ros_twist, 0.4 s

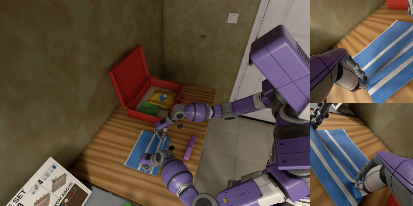R 592 -96 58, 0 0 -100, 92 39 0, 0, tips 18 42 124, 23 56 126, 4 54 124, -13 49 122. L 588 124 59, 0 -1 -100, -99 16 0, 0, tips 13 -38 125, 21 -52 126, 4 -53 125, -13 -47 122. Base. Camera 346 592 1009, 28 -68 -67, -94 -35 -3

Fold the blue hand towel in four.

right_twist: {linear: {x: -0.023, y: 0.002, z: -0.032}, angular: {x: -0.05, y: 0.12, z: -0.02}}
right_gripper: {position: 0.000}
right_thumb: {thumb_x: 0.000, thumb_y: 0.000, thumb_z: 0.000}
right_index: {index_x: 0.000, index_y: 0.000, index_z: 0.000}
right_middle: {middle_x: 0.000, middle_y: 0.000, middle_z: 0.000}
right_ring: {ring_x: 0.000, ring_y: 0.000, ring_z: 0.000}
left_twist: {linear: {x: -0.028, y: -0.002, z: -0.033}, angular: {x: 0.03, y: 0.12, z: 0.03}}
left_gripper: {position: 0.000}
left_thumb: {thumb_x: 0.000, thumb_y: 0.000, thumb_z: 0.000}
left_index: {index_x: 0.000, index_y: 0.000, index_z: 0.000}
left_middle: {middle_x: 0.000, middle_y: 0.000, middle_z: 0.000}
left_ring: {ring_x: 0.000, ring_y: 0.000, ring_z: 0.000}
cmd_vel: {linear: {x: 0.000, y: 0.000}, angular: {z: 0.000}}
